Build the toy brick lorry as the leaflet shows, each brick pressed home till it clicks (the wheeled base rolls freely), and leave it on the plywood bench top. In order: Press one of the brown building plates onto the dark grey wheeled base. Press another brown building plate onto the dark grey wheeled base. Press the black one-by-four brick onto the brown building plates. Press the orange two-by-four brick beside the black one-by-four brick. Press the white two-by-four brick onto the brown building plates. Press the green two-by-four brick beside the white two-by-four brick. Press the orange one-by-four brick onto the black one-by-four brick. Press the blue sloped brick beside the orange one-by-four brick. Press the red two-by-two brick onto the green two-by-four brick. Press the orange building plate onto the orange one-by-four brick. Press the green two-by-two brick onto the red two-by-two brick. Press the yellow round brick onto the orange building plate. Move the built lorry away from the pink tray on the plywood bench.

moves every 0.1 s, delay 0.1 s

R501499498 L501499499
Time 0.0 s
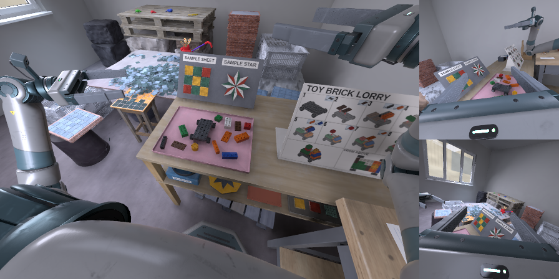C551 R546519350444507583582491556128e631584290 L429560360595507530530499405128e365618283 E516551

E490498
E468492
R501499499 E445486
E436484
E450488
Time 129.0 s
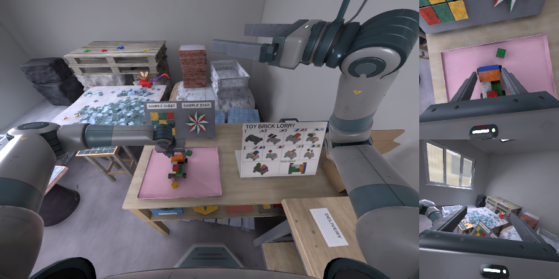C547 R512520357424507564564491577128e609585323 L454657365499595533600500503073e375575317 E500547

L501478500
L504471504500502500500
L512474517500508500500
L521485530500515500491
L526504537500520500500e524497517
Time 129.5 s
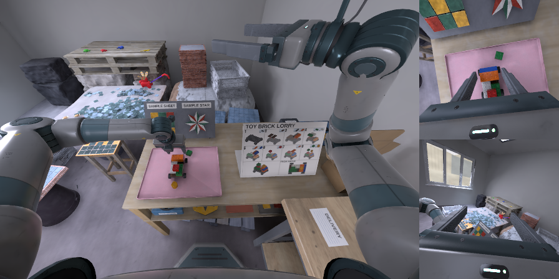C547 R512520357424507564564491577128e609585323 L456648367501594533600500499073e376570319 E500547

L526521536501522500493e525507515
L520534528502521500500e519514509
L513539517502518500492
L506535507502512500500
L502527501
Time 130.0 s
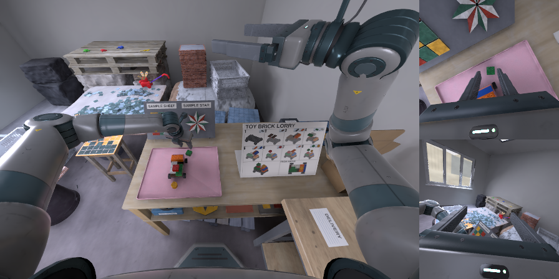C547 R512520357424507564564492577128e609585323 L465658381510594531595500469048e384573324 E500547

L500517500
L500510499
L500505499
hold
hold
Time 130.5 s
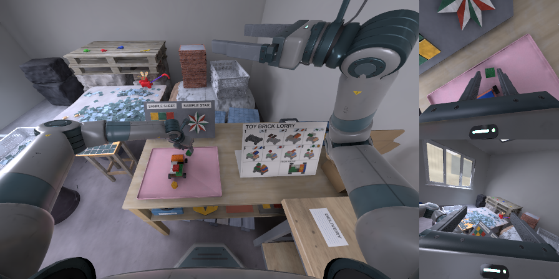C547 R512520357424507564564491577128e609585323 L466666382512594532593501464048e385578323 E500547

L500500499
hold
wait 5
L501501500
L501504500500501499500
L502509501
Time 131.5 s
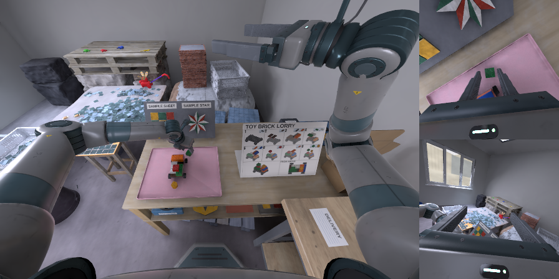C547 R512520357424507564564491577128e609585323 L466667382512594532593501464048e386578323 E500547

L501513501
L501513500
L500512499
L500508499
hold
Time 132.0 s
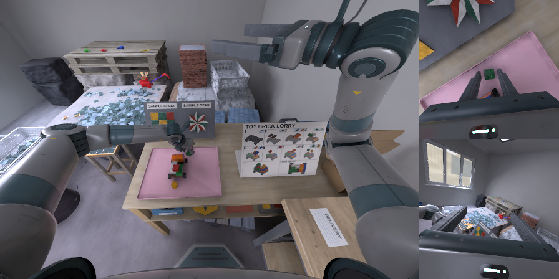C547 R512520357424507564564491577128e609585323 L467672383513594532593500463048e387582323 E500547

hold
hold
L500499499500500500460
L500499499500500500460
L500499499500500500462
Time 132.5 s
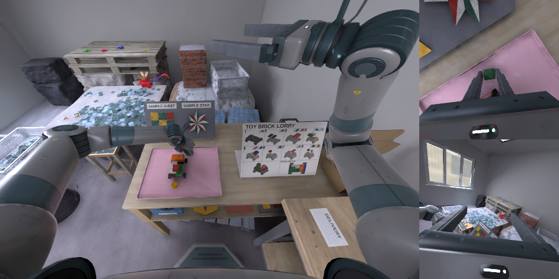C547 R512520357424507564564491577128e609585323 L467673383513594532593500463031e387582323 E500547

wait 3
L500494499
L500487499
L499475497500497500500e497486503
L497464493500495500500e494480503
L494455484500491500500e489477500
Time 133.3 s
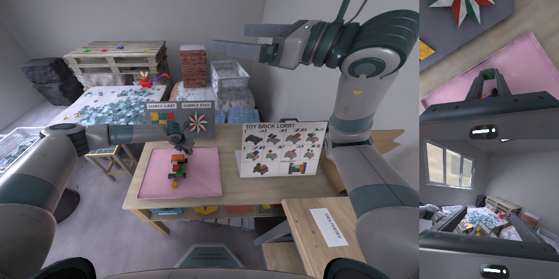C547 R512520357424507564564491577128e609585323 L467669383513594532593500464030e386580323 E500547

L491451475500487500500e486478497
L487455464500485500500e484481494
L484463456500484501500
L482473449499484501500
L481481446499484501500
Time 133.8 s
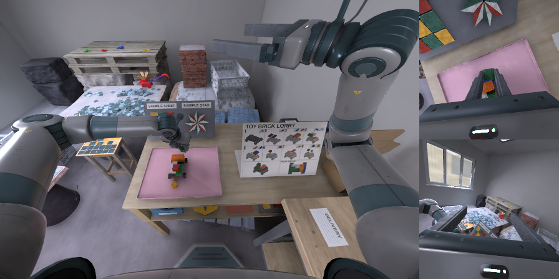C547 R512520357424507564563491577128e609585323 L462650371506594535598500483030e379570321 E500547

L481491446499486500500
L483501450499489500500e487506488
L488511464
L493517479500497501500
L498516491
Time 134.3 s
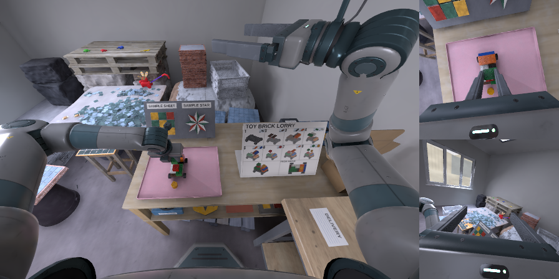C547 R512520357424507564563491577128e609585323 L455646350500594535600500502030e372572315 E500547

L500511496
L500505499
L500502499
hold
hold
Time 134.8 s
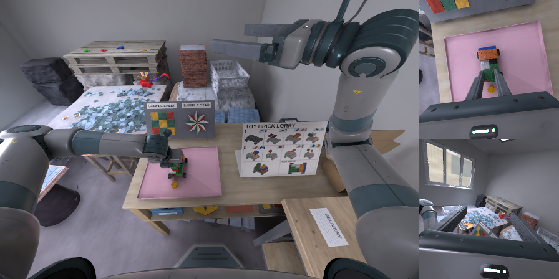C547 R512520357424507564564492577128e609585323 L454651347498594535600501503030e372575314 E500547

hold
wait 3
L501500500499500499500
L502501500
L501502500
L501503499
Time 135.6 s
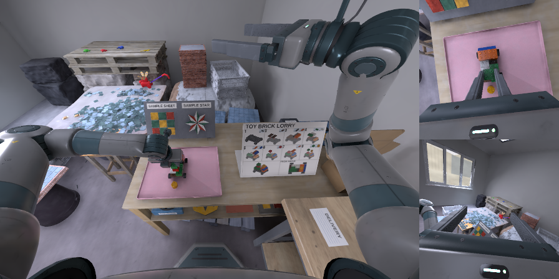C547 R512520357424507564564491577128e609585323 L454652348499594534600500503030e372575314 E500547

L501503499
L501503499
hold
L502502499
hold
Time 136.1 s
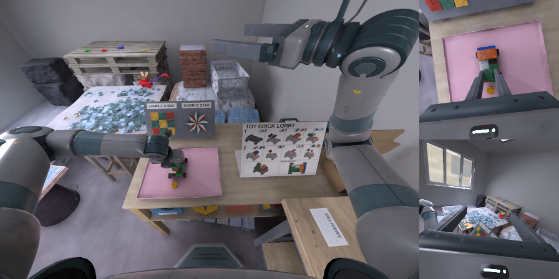C547 R512520357424507564564491577128e609585323 L454653348499594534600500503030e372576314 E500547

L503502499
L501501499
L501502499
L500505499
L499508499
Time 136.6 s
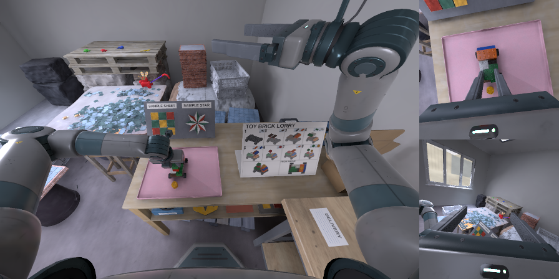C547 R512520357424507564564491577128e609585323 L455653348499594534600500503030e373576315 E500547

L499511498
L499510499499500500500
L499511498
L500510498
L500506498
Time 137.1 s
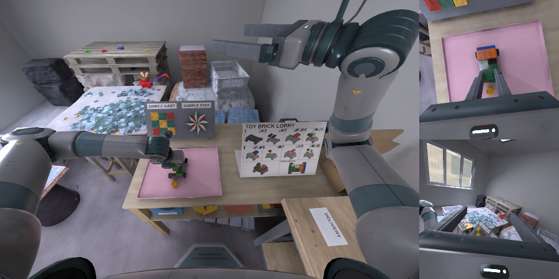C547 R512520357424507564564491577128e609585324 L455654349499594535600500503030e372577315 E500547

L500502498499500500500e501497502
Le500498501
hold
hold
hold
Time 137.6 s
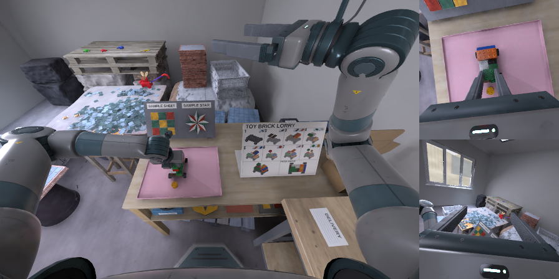C547 R512520357424507564564492577128e609585323 L455654348499594535600500503030e372577315 E500547

hold
hold
hold
hold
L500499499500500500500
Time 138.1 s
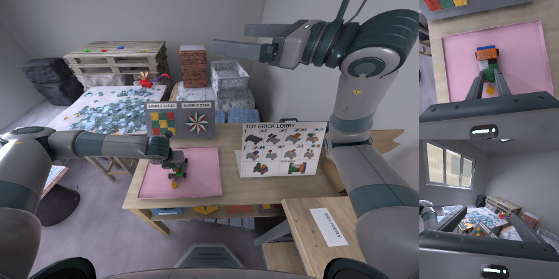C547 R512520357424507564564491577128e609585323 L455654348499594534600500503030e372577315 E500547

hold
hold
hold
L500499499500500500510
hold
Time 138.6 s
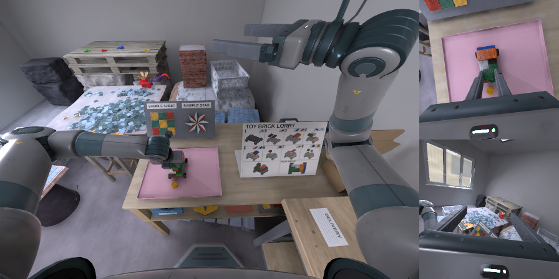C547 R512520357424507564564491577128e609585323 L455654348499594534600500503030e372577314 E500547

hold
hold
hold
L500495499
L500488498499501500500
L499478491499503500500
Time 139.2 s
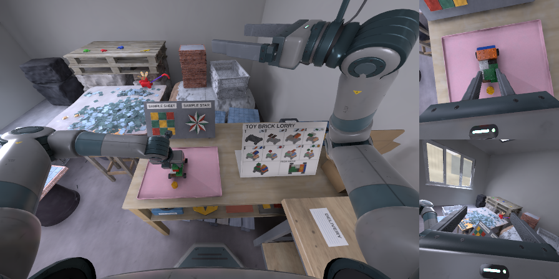C547 R512520357424507564564491577128e609585323 L455653348499594534600500503040e372576314 E500547

L497473481499508500507
L495487466498517501500
L494509456497526501500e478498480
L495533459496530501500e480509478
L497545471497528501500e484514481
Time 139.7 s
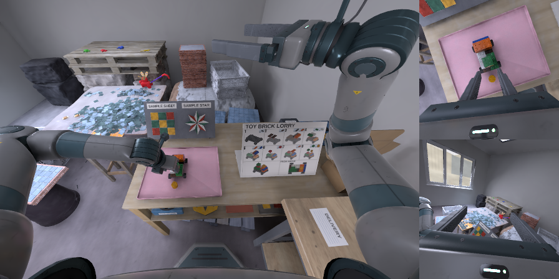C547 R512520357424507564563491577128e609585323 L453649336506595531598501479047e366572311 E500547

L499543485498519500500
L500534493499510500500
L500521497
L501512498
L500505499
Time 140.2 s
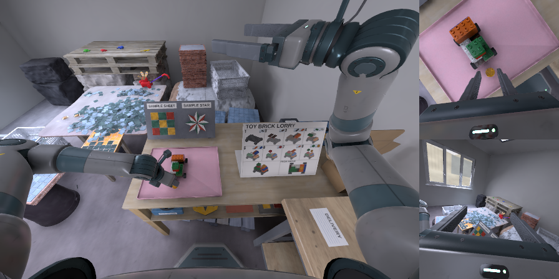C547 R512520357424507564564491577128e609585323 L453665330512596526591500458047e363579305 E500547

L500502500
hold
hold
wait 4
L501501499
L502504500
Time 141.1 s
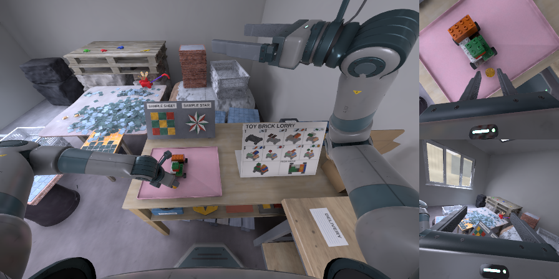C547 R512520357424507564564491577128e609585323 L452666330512596526591500458047e363580304 E500547

L503510500
L502514500
L502515499
L501512500e502504501
L500507499
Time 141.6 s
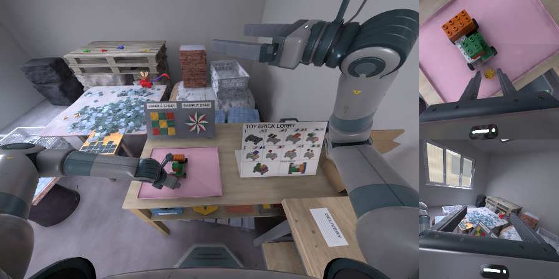C547 R512520357424507564564491577128e609585323 L453672331512596526591500458047e364583304 E500547

L500504499
hold
hold
hold
L500499499500501500460
L500499499500501500460
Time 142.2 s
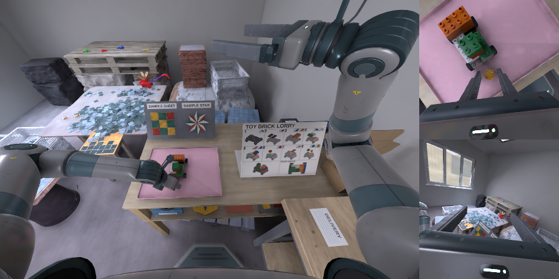C547 R512520357424507564564491577128e609585323 L453674331512596526591500458047e365584305 E500547

L500499499501500500460
L500499499501500500490
L500499499500500500490
L500499499500500500490
hold
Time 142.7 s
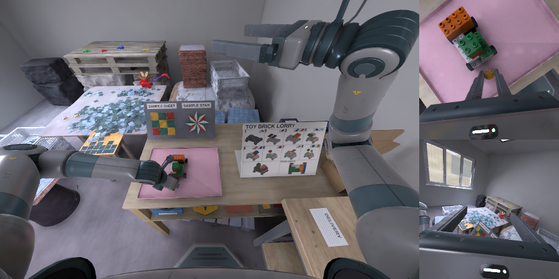C547 R512520357424507564564491577128e609585323 L453674331512596527590500457030e365584304 E500547

hold
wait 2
L500494499
L500486499
L500472499
L501460499e496476506
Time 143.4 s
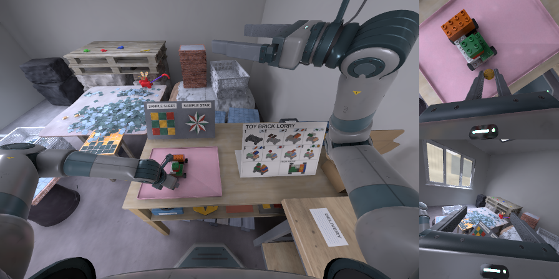C547 R512520357424507564564491577128e609585323 L453671331512596527590500457030e364583304 E500547

L501448501e496468508
L501442506500498500500e497464509
L501446520499492500500
L501455536499484500500
L501467550500478500500
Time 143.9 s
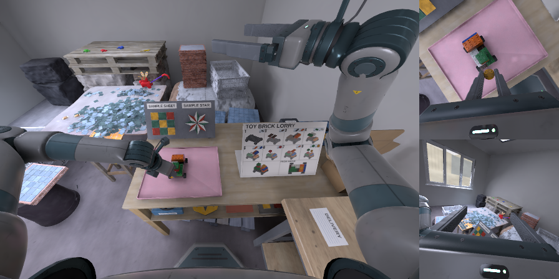C547 R512520357424507564564491577128e609585323 L453648336511596527593500463030e363570307 E500547

L502477557500474500500e523486524
L502488558500475501500
L501497554501477501500
L501509537501485500500
L500517520
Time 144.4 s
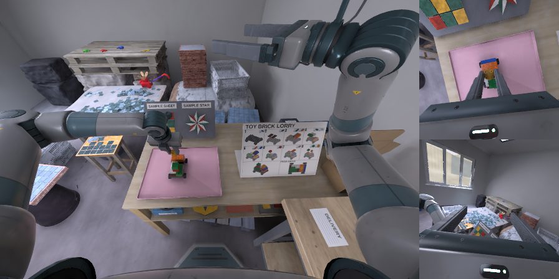C547 R512520357424507564564492577128e609585323 L454641360500596528600500499030e372564317 E500547

L499517506501498500500
L500511501
L500505500
L501503499
hold
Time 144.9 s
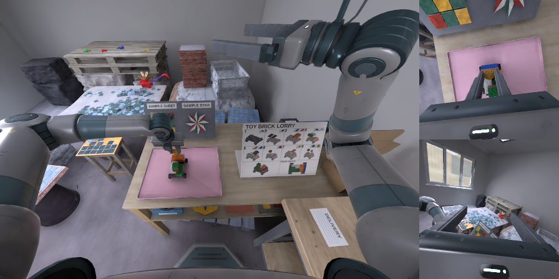C547 R512520357424507564564491577128e609585323 L454647364499596529600500503030e375568319 E500547

hold
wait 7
L500500499
L500501499
L500504499
L500508499
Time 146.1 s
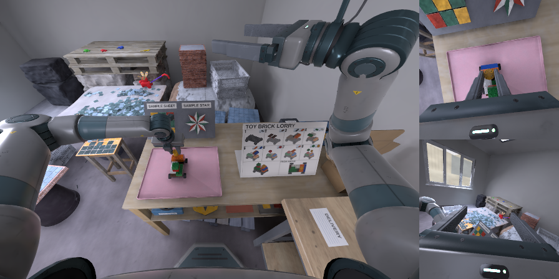C547 R512520357424507564564491577128e609585323 L454647364499596529600500503030e375569318 E500547

L500511499
L500512498e503505501
L500510498
L500507499
L500504499
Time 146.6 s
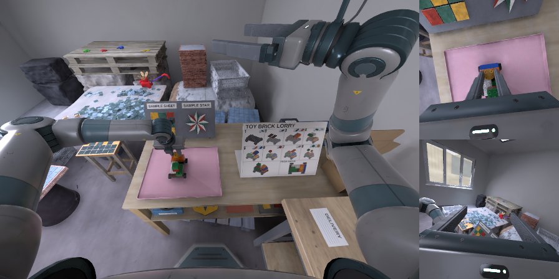C547 R512520357424507564564491577128e609585323 L454652364499596529600500503030e375571318 E500547

L500503499
L501501499
L502501499
hold
L503501499
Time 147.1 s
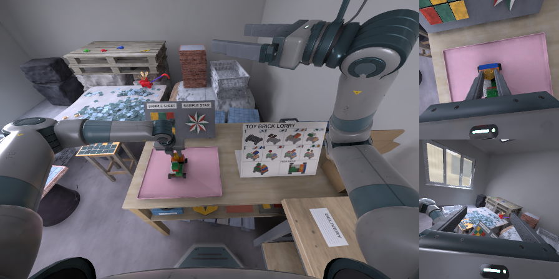C547 R512520357424507564564491577128e609585323 L454654364499596529600501503030e376572319 E500547

L502501499
L501502499
L500505499
L500509498
L500511498
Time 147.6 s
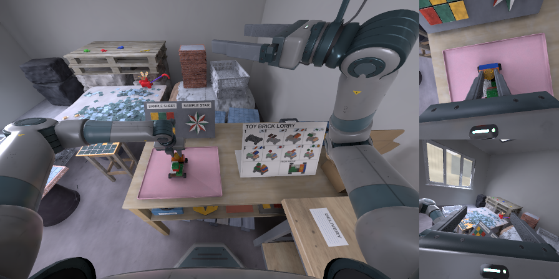C547 R512520357424507564564491577128e609585323 L454654364499595530600501503030e376572319 E500547

L500511498
L500511498
L500510498
L500506498
L500502498
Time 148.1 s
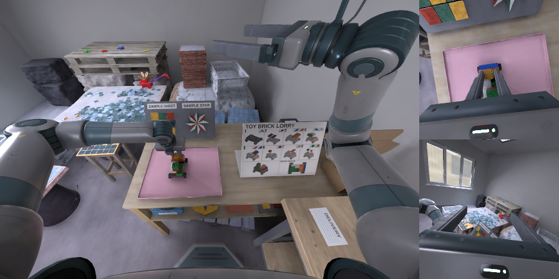C547 R512520357424507564564491577128e609585324 L454654365499595531600500502030e376573319 E500547

L500501498
hold
hold
hold
hold
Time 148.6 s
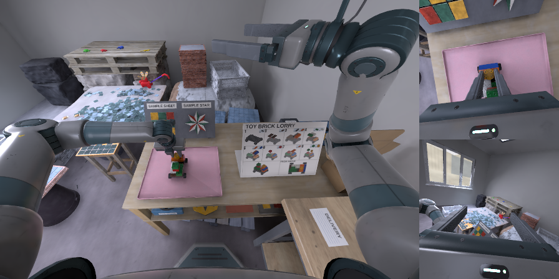C547 R512520357424507564563491577128e609585323 L454654364499595530600500503030e376573318 E500547

hold
hold
L500499499500500500500
hold
hold
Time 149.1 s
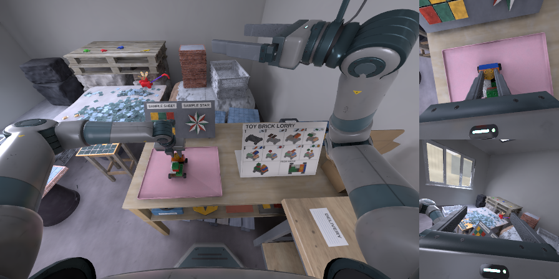C547 R512520357424507564564491577128e609585323 L454654364499595530600500503030e376573318 E500547

hold
L500499499500500500511
hold
hold
hold
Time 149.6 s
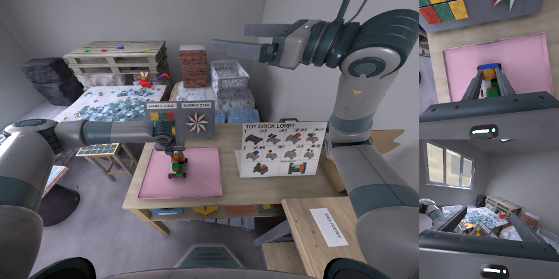C547 R512520357424507564564491577128e609585323 L454654364499596530600500503041e376573318 E500547

hold
L500495499
L500490498
L500479497
L500471493501500500515
L500469484502500500500
L500476475502500500538
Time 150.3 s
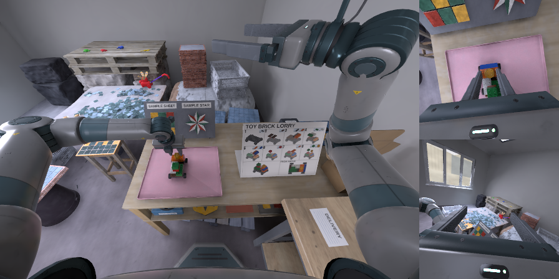C547 R512520357424507564564491577128e609585323 L454648363499595530600500503042e375570318 E500547

L501492477
L501507485e500504499
L500513493
L500510498
L500505499
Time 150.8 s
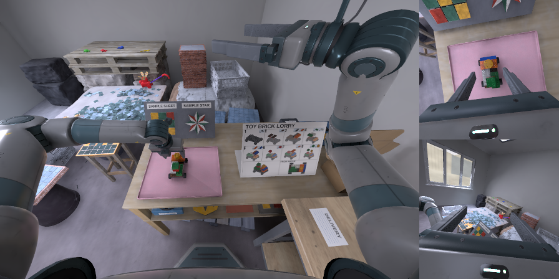C547 R512520357424507564564491577128e609585323 L454645356499595532600500503080e373569317 E500547

L500502499
hold
hold
hold
hold
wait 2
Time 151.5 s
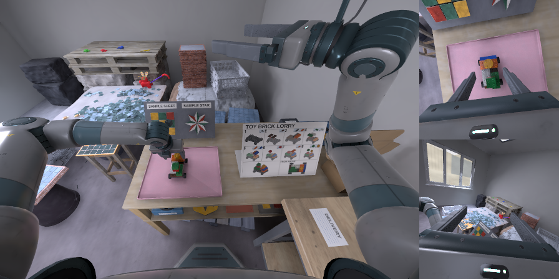C547 R512520357424507564564491577128e609585323 L454647356499595532600500503080e373570317 E500547

L500503499
L500508500
L500515500
L500521499
L500524499
L500526499
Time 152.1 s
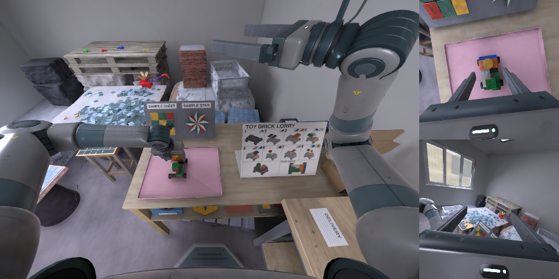C547 R512520357424507564564491577128e609585323 L454652356499595531600500503080e373573316 E500547

L500525499e505513500
L500526499
L500525499
L500525499
L500522499
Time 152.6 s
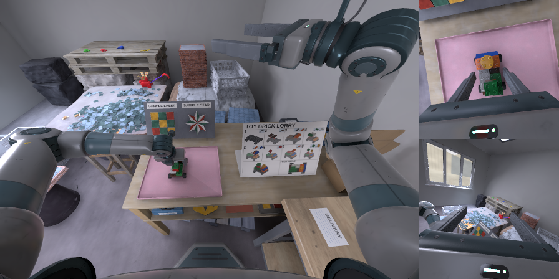C547 R512520357424507564564491577128e609584323 L454664356499595531600500503080e375579315 E500547

L500518499
L500511499
L500505499
L500501499
hold
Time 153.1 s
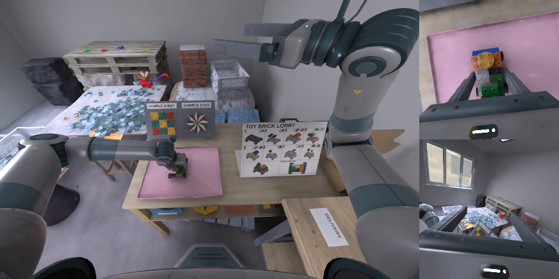C547 R512520357424507564564491577128e609584323 L454671356499595532600500503080e376584314 E500547

hold
L500499499500500500460
L500499499500500500460
L500499499500500500460
L500499499500500500490
